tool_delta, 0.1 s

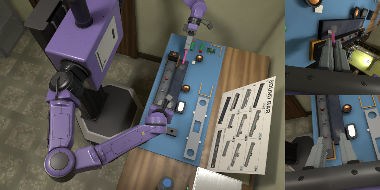R 74 965 412, 23 69 68, 95 0 -32, 30. L 217 1066 793, -24 64 -73, -20 -77 -61, 6. Base. Camera 1160, -2 90 43, 100 2 0

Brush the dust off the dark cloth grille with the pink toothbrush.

R500500500 L500495499503500500494 B500500500
